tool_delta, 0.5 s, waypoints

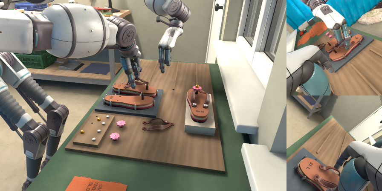R -33 382 860, 19 98 -5, 20 1 98, 37, tips 21 20 153, 22 98 154, 9 56 78. L 103 362 979, 1 100 -1, 35 1 93, 47, tips 21 -12 154, 21 -104 155, 9 -54 93. Base. Camera 464, 0 47 88, 100 0 0

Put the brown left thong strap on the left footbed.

R499500495500506500485t500508499i501492499m500500500 L500500500500500500501t500500500i501500500m500500500 B500500500
